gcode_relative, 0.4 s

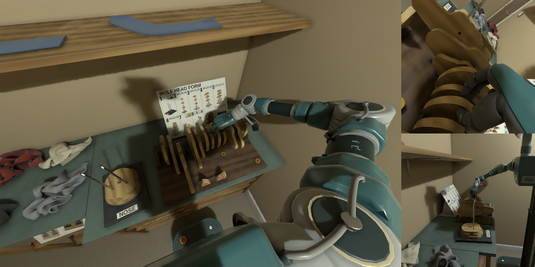R 497 -265 144, 20 14 -97, 0 99 14, 23, tips 15 28 124, 24 66 126, 6 66 125, -10 40 67, -22 39 59. Base. Head -20 53. Camera 123 -31 719, 56 -20 -80, -34 -94 0

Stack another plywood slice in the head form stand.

G91 G1 X0.1 Y-1.4 Z-6.6 A0.0 B0.0 C0.0 S8.8
M100 (thumb) 0.1 5.5 0.0
M100 (index) 0.1 -8.2 0.1
M100 (middle) 0.0 -7.0 0.1
